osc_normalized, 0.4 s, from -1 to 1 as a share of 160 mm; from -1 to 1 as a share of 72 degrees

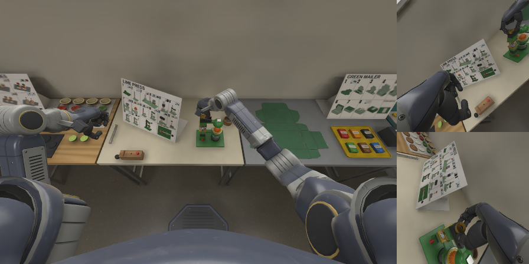R 579 -28 242, -1 0 -100, 85 52 -1, 19, tips 13 31 123, 24 66 125, 6 63 123, -10 40 61, -21 39 55. L 401 358 383, 0 0 -100, -98 17 0, 12, tips 17 -28 106, 17 -66 108, 6 -43 74, -10 -41 66, -22 -39 60. Base. Head 0 58. Camera 102 1 848, 53 0 -85, 0 -100 0

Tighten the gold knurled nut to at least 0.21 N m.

[0.007, -0.005, 0.002, -0.004, -0.002, -0.622, 0.91, 0.002, -0.038, 0.022, 0.001, 0.024, 0.013, 0.002, 0.028, 0.013, 0.001, 0.006, -0.025, -0.007, 0.007, -0.017, 0.000, 0.003, -0.001, 0.000, 0.000, 0.000, 0.75, 0.000, 0.000, 0.000, 0.000, 0.000, 0.000, 0.000, 0.000, 0.000, 0.000, 0.000, 0.000, 0.000, 0.000, 0.000, 0.000, 0.000, 0.000, 0.000, 0.000]
